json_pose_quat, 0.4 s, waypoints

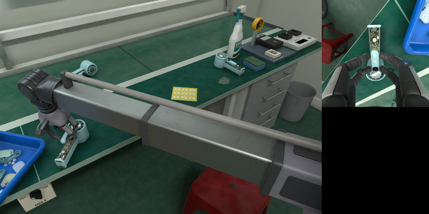R 25 976 98, 17 7 -98, -34 94 1, 17, tips 18 -17 146, 18 16 146, -18 17 147, -18 -18 147. Camera -333 369 708, 68 39 -62, 50 -87 -1
{"arm": {"position": [0.025, 0.976, 0.098], "rotation": [0.092, -0.173, 0.980, 0.020], "gripper": 0.017, "thumb": [0.018, -0.017, 0.146], "index": [0.018, 0.016, 0.146], "middle": [-0.018, 0.017, 0.147], "ring": [-0.018, -0.018, 0.147]}}

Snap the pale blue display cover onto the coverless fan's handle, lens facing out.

{"arm": {"position": [0.025, 0.976, 0.064], "gripper": 0.014, "thumb": [0.018, -0.016, 0.146], "index": [0.018, 0.014, 0.146], "middle": [-0.018, 0.014, 0.146], "ring": [-0.018, -0.014, 0.146]}}
